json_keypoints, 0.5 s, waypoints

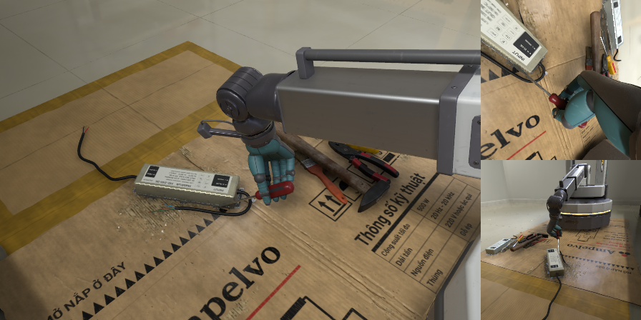R 632 33 88, -50 33 -80, 28 -81 -51, 7, tips 15 34 121, 20 59 122, 4 54 122, -12 54 118, -27 55 107. Camera 325 434 655, 51 -53 -68, -72 -69 0
{"arm": {"points": [691.8, -6.6, 183.7, 628.4, 44.5, 94.6, 636.0, 22.2, 80.6], "thumb": [14.8, 34.4, 121.3], "index": [20.0, 59.4, 122.1], "middle": [3.7, 54.4, 121.7], "ring": [-12.4, 54.1, 118.2], "little": [-27.2, 55.0, 107.2]}}

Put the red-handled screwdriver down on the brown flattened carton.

{"arm": {"points": [689.8, -7.0, 179.6, 630.2, 42.3, 87.3, 636.1, 25.9, 77.0], "thumb": [18.3, 56.5, 112.3], "index": [19.8, 46.2, 118.3], "middle": [4.4, 50.9, 120.3], "ring": [-12.4, 54.2, 118.2], "little": [-27.2, 54.9, 107.5]}}
